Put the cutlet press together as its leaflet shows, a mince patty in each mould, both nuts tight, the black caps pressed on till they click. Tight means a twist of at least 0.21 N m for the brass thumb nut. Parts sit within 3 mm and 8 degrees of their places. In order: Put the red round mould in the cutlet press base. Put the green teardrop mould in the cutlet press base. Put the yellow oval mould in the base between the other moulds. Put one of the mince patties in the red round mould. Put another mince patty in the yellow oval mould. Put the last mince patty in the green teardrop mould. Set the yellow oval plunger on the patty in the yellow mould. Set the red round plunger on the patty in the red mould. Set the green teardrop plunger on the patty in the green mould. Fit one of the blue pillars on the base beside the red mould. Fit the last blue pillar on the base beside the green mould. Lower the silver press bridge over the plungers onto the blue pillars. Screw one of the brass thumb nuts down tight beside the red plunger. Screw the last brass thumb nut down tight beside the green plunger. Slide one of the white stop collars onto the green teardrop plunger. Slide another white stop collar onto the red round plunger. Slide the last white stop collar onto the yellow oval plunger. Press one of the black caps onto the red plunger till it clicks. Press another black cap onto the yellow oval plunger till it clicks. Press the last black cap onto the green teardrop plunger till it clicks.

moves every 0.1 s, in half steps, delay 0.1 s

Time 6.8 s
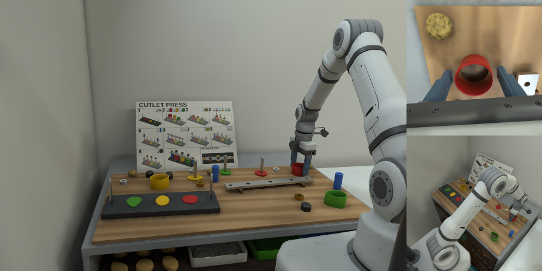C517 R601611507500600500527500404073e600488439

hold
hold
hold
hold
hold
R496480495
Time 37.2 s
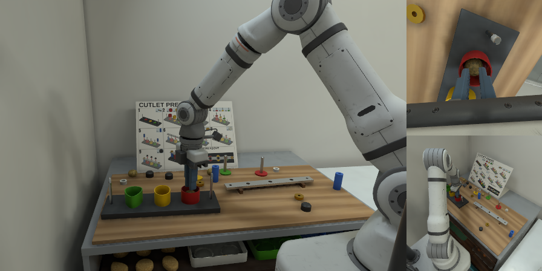C517 R495599441500600500556500417010e550476400

hold
R500500500
R500508500
R500516500
R500520500
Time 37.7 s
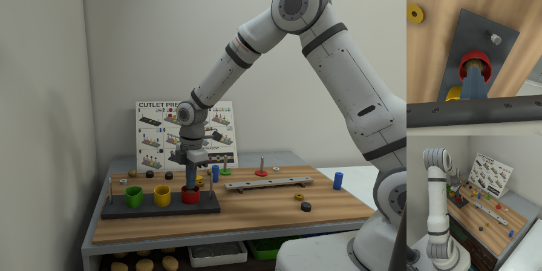C517 R495599441500600500556500417000e550476401

R500516500
R500510500
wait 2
R500504497
hold
R499504496
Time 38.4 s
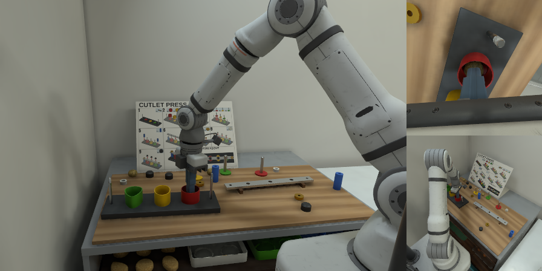C517 R495602441500600500556500417000e549477401

hold
R500502497
R500490497
R500478497
R502468499
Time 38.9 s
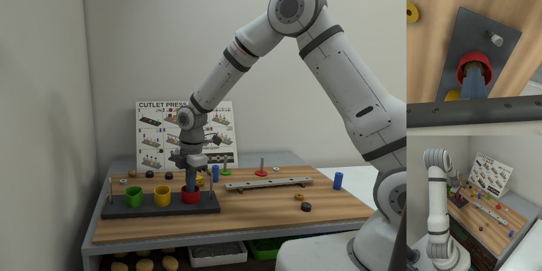C517 R495601441500600500556500417000e550476400

R500468500
R500478500
R500492500500500500528
hold
hold
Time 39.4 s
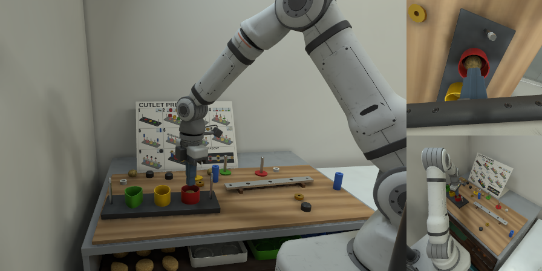C517 R495596441500600500556500417000e552475399

hold
hold
hold
hold
hold
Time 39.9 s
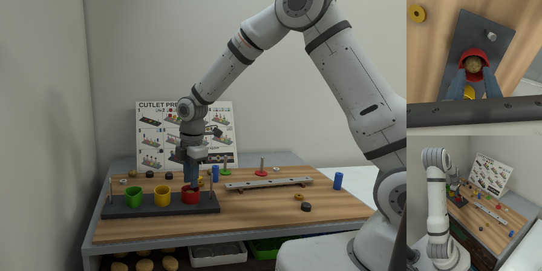C517 R495596441500600500556500417028e552475399

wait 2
R502482509500490500522
R506466521500480500500
R513464543500462500500
R520474561500444500500
R522486574499432498500
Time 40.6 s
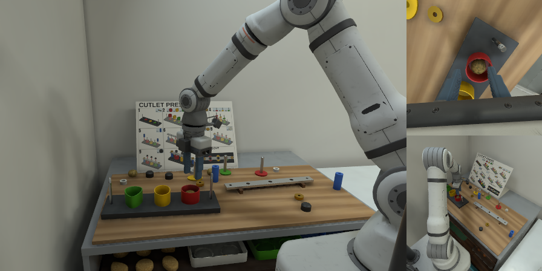C517 R497590447500600500571500430047e554473400

R523490578499426498500
R523496578500424500500
R523498578503424500500
R524500580503426500500
R523502578502426499500
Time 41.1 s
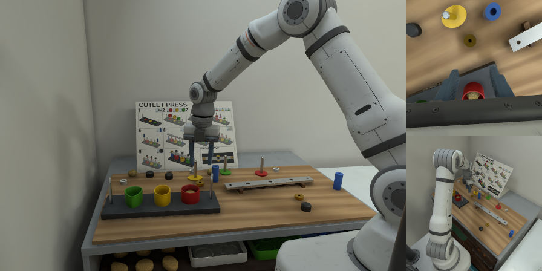C517 R503588467500600500599500489050e556477409

R523508578500424500500
R523510578500424500500
R523514581502426499500
R523520578502426499500
R521534572502430499500
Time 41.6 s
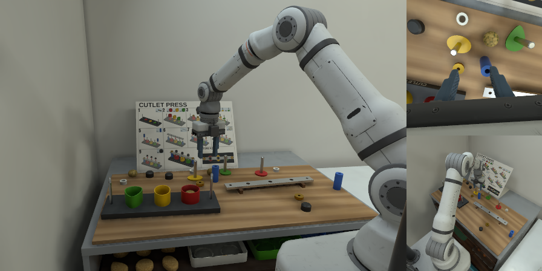C517 R509591488500600499584500554050e557485421

R519544564501440502500
R512548541501462502500
R505544519500482500500
R501526504502494499500
hold
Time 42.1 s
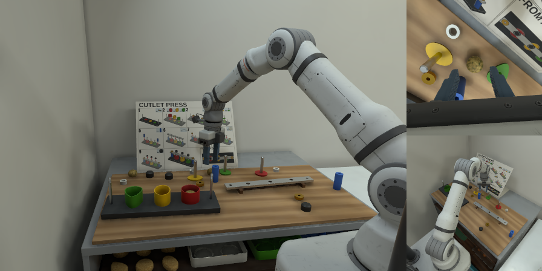C517 R512602500500600499559501581050e556495432

R502500499
hold
R500504500
R502518499
R503534498
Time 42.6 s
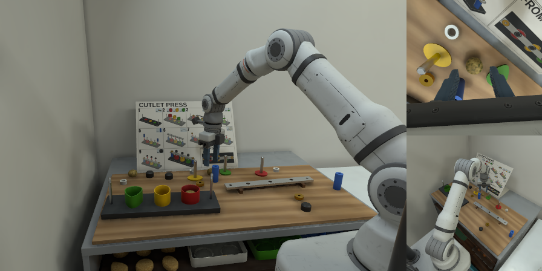C517 R512603500500600500559500581050e556496432

R503540498
R503534498500500500480
R502522499
hold
hold
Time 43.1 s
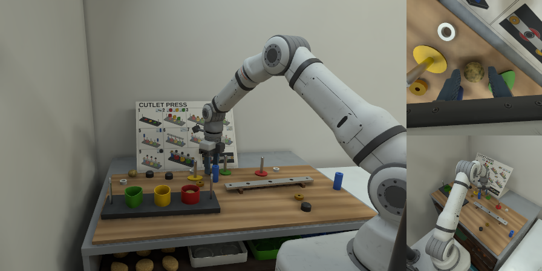C517 R513611499500600500559500581040e554499434

hold
hold
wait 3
R502478499
R500452497
R495418491
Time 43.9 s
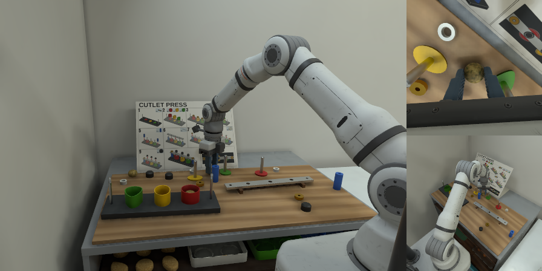C517 R513610499500600500559500581031e555498434

R488400479
R469400451
R451416421
R437440400
R432462391
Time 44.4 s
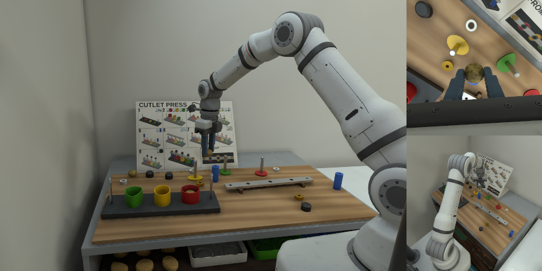C517 R507587490500600500559500581031e556486422

R428482389
R426492386
R427500384
R428506386
R431514392
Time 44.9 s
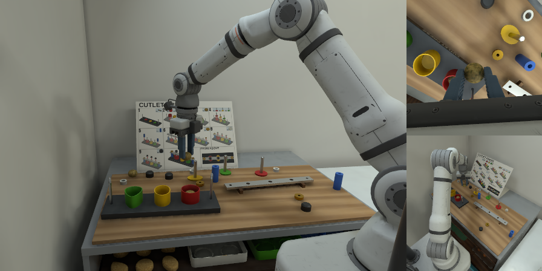C517 R488582460501600500559499581031e551479406

R436518403
R453524427
R471524454
R487516480
R495506494
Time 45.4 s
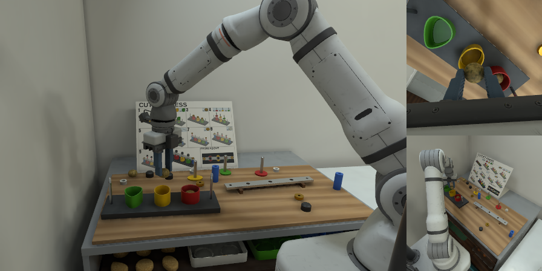C517 R474587438501600500559499581031e543480397

hold
hold
R501526502498500501500
R501550502
R500558503
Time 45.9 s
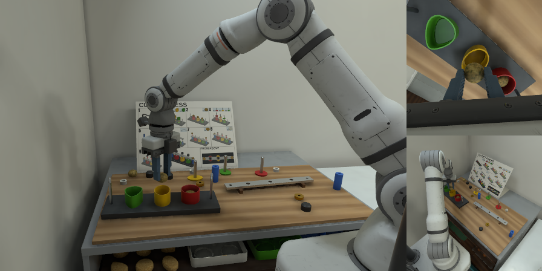C517 R474591438500600499559501581031e542480398

R500548503
R500528500
R502510499501500502508
hold
hold
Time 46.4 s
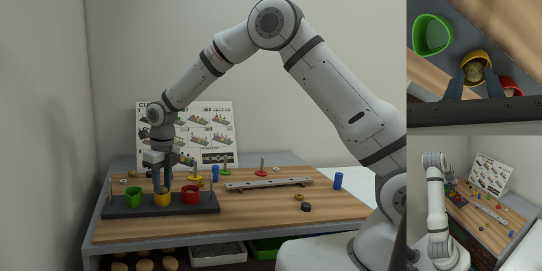C517 R474600438499600500559501581038e539484400

hold
hold
hold
R500482500
R495466507500500500511
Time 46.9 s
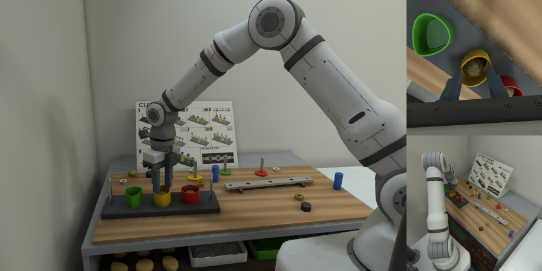C517 R474599438499600500559501581039e539484400

R477466536504498505500
R456480567506496508500
R439496591509494511500
R431504600510492515500
R429508604511492517500
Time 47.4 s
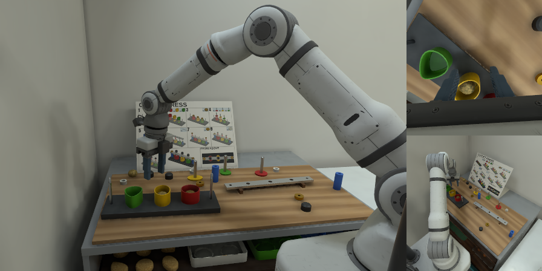C517 R464594453493600504556500583050e537488404

R429510604510494515500
R429514604510494515500
R428516602511492517500
R434518597510492515500
R441520584510494513500
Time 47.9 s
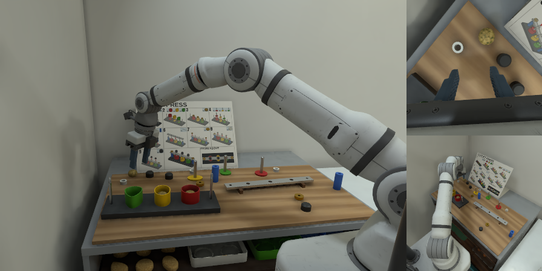C517 R446597479479597511550501586050e529507417

R457522562509496511500
R473522537
R487514515
hold
R500500500501500502500
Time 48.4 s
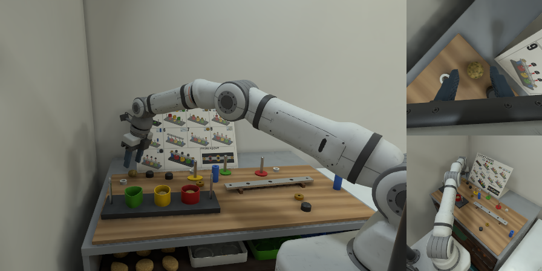C517 R438602491473595514548500588050e524527424

R500498500
hold
hold
R502520499
R502538499
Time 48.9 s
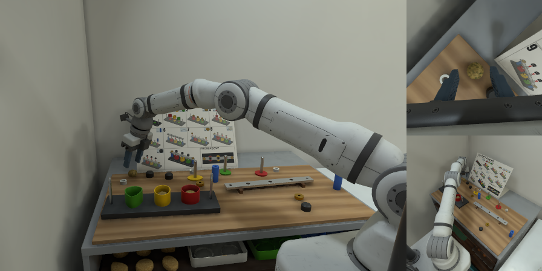C517 R438602491473595515548500588050e524526424

R500544500
R501534502500500500480
R503520500
R502510499
hold
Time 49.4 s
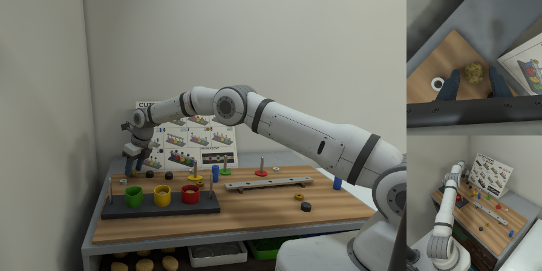C517 R438611491473595515548500588042e524530425

hold
hold
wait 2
R502478496
R505456483
R513444449
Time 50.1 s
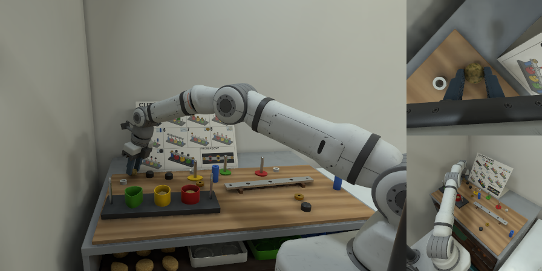C517 R438609490473595515548500588031e524529425

R522444412
R530446385
R534448374
R536452370
R534456372
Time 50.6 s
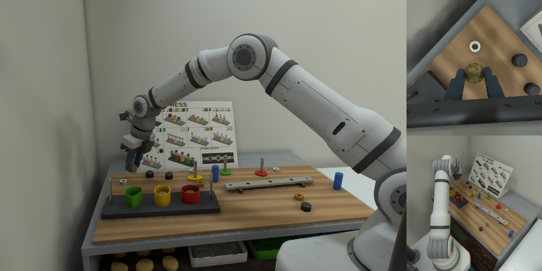C517 R445595465472595515548500588031e530500411

R532462376
R530468385
R522484412
R516500442
R507508474
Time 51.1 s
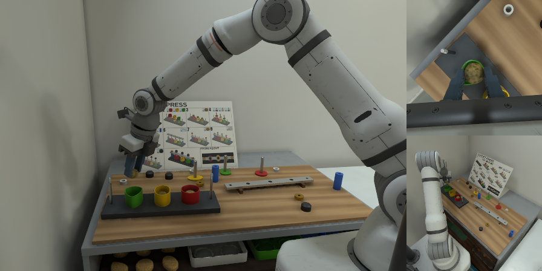C517 R452587437473595515548500588031e539481394

R501504492
hold
R500500500
R500504500
R500524500
R498544501
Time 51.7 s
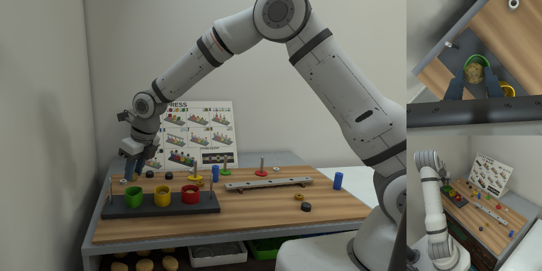C517 R453588435473595515548500588031e539480392

R498552501
R500544500
R502526499
R500510500498498501508
hold
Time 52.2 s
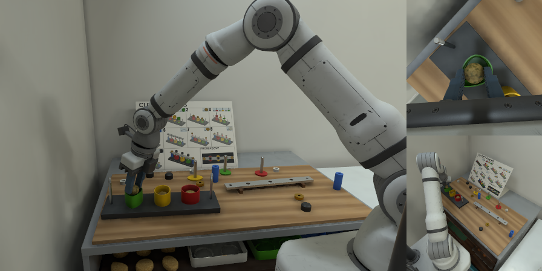C517 R453599435473595515548500588031e535485395

R501498502500500500500
hold
hold
hold
hold
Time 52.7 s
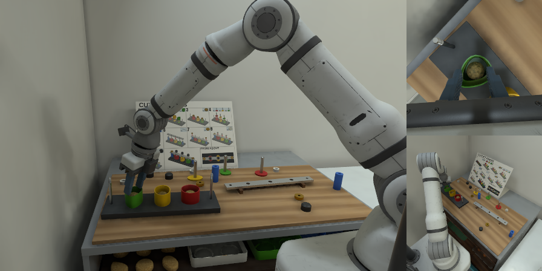C517 R453599435473595514548501588039e535485395

hold
R500500497494500489500
R500500497490500480500
R498500501486500475500
R500500500486500475500
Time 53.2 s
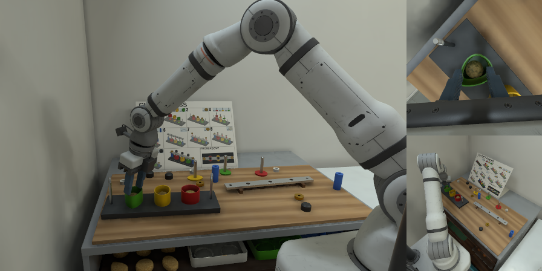C517 R453599435479597511548500588039e534487395

R500498500486500475500
R502498499486500475500
R500500500492500483500
hold
hold
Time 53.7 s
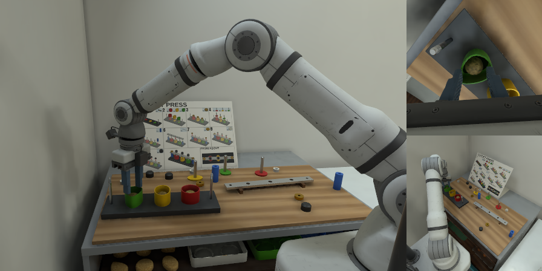C517 R453599435500600499548501588039e527495399

R502500499500500500461
hold
hold
hold
hold
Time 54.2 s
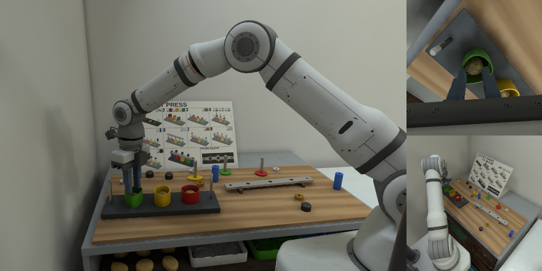C517 R453599435500600500548500588021e527495399

hold
hold
hold
R500500500
R500508500
R500516500
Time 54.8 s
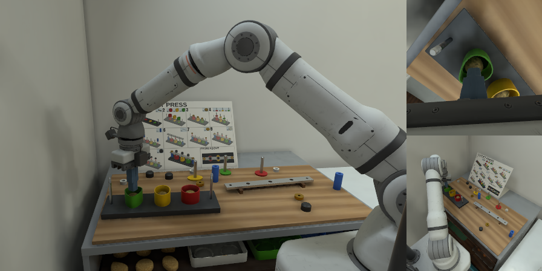C517 R453599435500600500548500588000e527495399

R500520500
R500516500
R500510500
hold
R502502499
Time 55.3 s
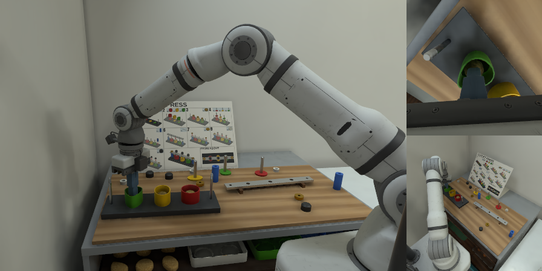C517 R453602435500600500548500588000e526497399

hold
R504502499
hold
hold
R502500499
R502488499
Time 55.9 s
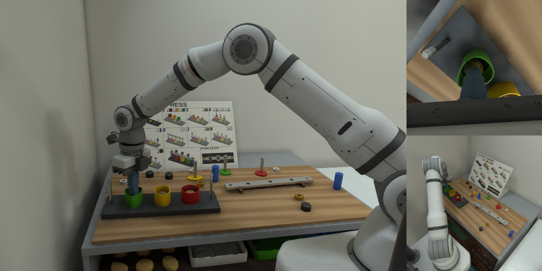C517 R453602435500600500548500588000e526497399

R500476500
R500466500
R500468500
R500478500
R500492500500500500528
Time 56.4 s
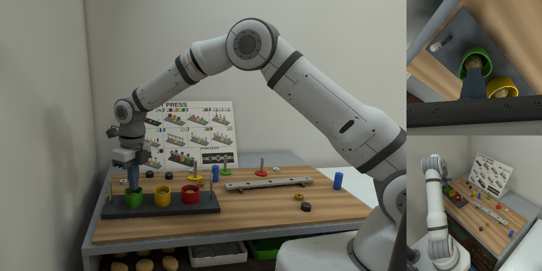C517 R453597435500600500548500588000e528494399

hold
R500500500
hold
hold
hold
